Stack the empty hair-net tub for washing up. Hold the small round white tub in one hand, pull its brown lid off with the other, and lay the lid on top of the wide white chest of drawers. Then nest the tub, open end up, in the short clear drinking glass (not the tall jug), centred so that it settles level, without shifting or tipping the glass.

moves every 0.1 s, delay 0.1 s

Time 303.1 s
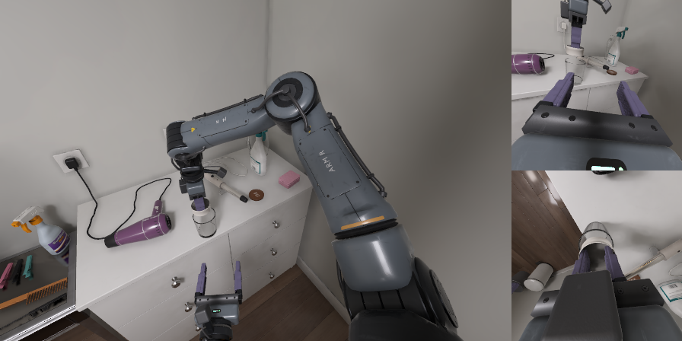C538 R452637373500600500467500595031e518538349 L476638323493500600600500507080e443619190 E426537

R504519499 L500500500
R502521500501500500500
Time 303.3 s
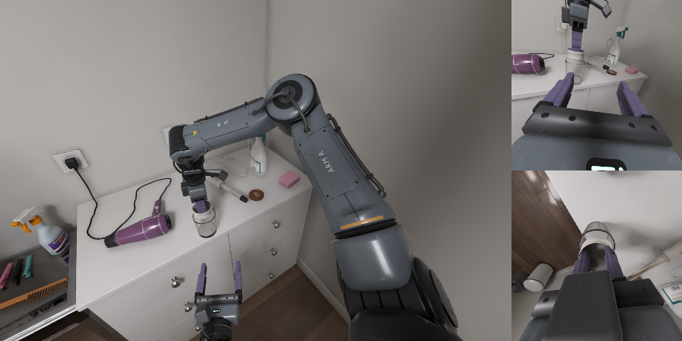C538 R453642373500600500467500595031e518540350 L476638323493500600600500507080e443619190 E426537

R501523500
R500522500
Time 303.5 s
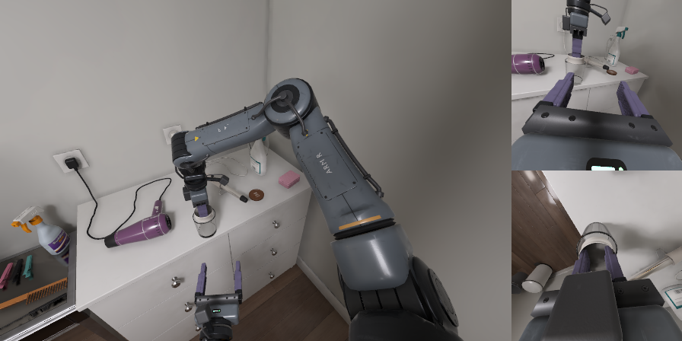C538 R453646373500600500467500595031e517542351 L476638323493500600600500507080e443619190 E426537

R500522500
R500522500
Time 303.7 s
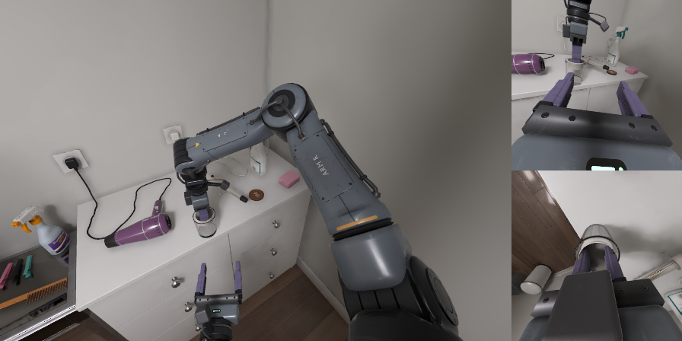C538 R453651373500600501467500595031e516544351 L476638323493500600600500507080e443619190 E426537

R500519499
R500514500
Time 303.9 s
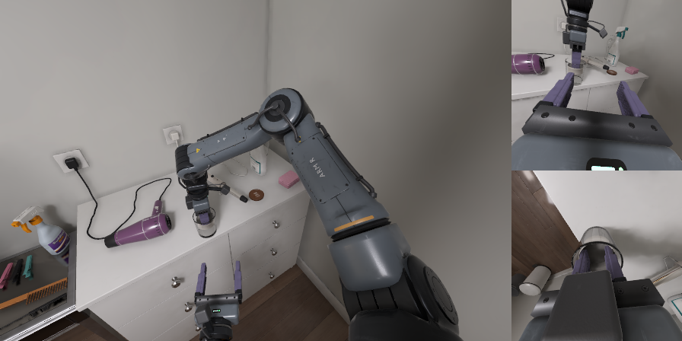C538 R453656373500600500467500595031e515546352 L476638323493500600600500507080e443619190 E426537

R500512500
R500511500
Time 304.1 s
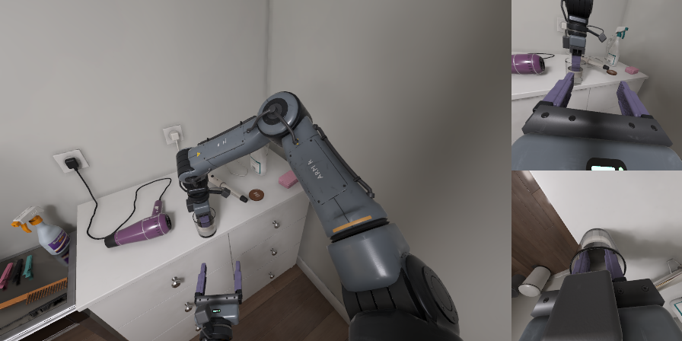C538 R453658373500600500467500595031e514548352 L476638323493500600600500507080e443619190 E426537

R500511500
R500509501
